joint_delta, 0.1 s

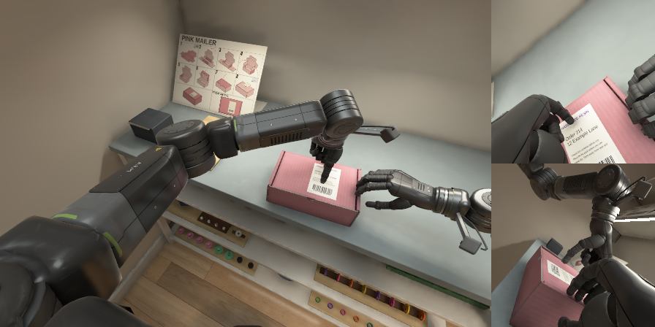R joints 53 45 -60 77 141 -55 -86, 513 -124 935, 11 62 -78, 12 77 63, 30, tips 15 24 124, 21 69 125, 4 70 125, -12 70 122, -27 72 109. L joints 77 11 -73 78 52 -89 62, 543 -10 961, -23 -1 -97, -97 -1 23, 41, tips 15 -10 124, 16 -87 125, 6 -43 74, -10 -40 66, -21 -39 60. Torso joints 318. Base. Head 23 44. Camera 77 29 1412, 65 28 -71, 38 -92 -1

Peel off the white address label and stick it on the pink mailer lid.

R500498494495494498502496t500500500i500498500m500495500l500500500 L486530501558500479522502i499496500m500500499r500500500l500500500 B500500500
